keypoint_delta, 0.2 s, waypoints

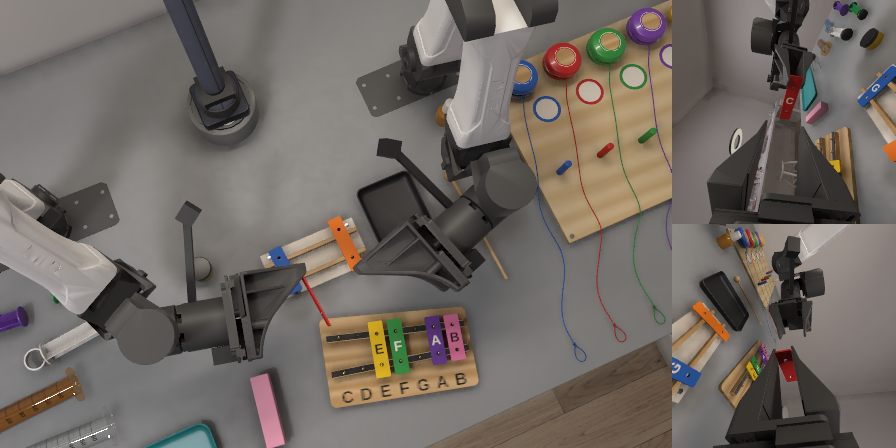R -50 794 129, 97 12 19, 14 -99 -8, 19. L 33 792 136, -75 4 -66, -7 99 13, 42. Camera 938, 0 97 23, 100 0 0

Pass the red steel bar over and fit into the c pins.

R498504495504475502498495501 L491502490493499507492499509
